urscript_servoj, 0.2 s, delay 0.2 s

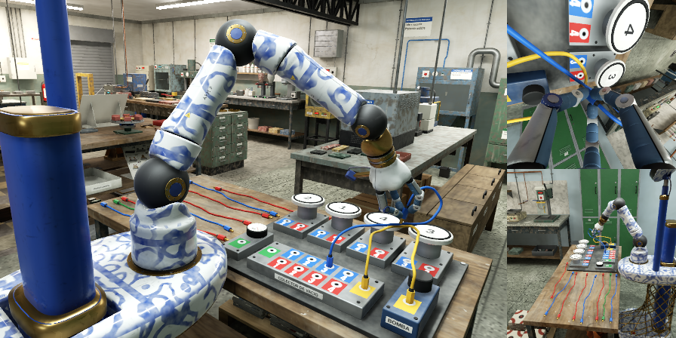R joints 6 28 -48 107 60 36 -67, 486 -359 1050, 48 -23 -85, 78 -34 53, 11, tips 0 -14 147, 8 2 146, -15 11 146. Torso joints 570. Base. Camera -373 -605 1363, 74 62 -26, 64 -76 3
servoj([0.1130, 0.4836, -0.8383, 1.8718, 1.0457, 0.6214, -1.1707])
rq_move(235)
set_thumb([0.000, -0.014, 0.147])
set_index([0.008, 0.002, 0.146])
set_middle([-0.015, 0.011, 0.146])
set_torso([0.570])
set_base([0.000, 0.000, 0.0000])

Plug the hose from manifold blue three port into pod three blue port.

servoj([0.4381, 0.6397, -0.4877, 1.9830, 1.9696, 0.6079, -2.1886])
rq_move(254)
set_thumb([0.000, 0.003, 0.138])
set_index([-0.012, -0.003, 0.134])
set_middle([0.001, -0.003, 0.136])
set_base([0.000, 0.000, 0.0001])
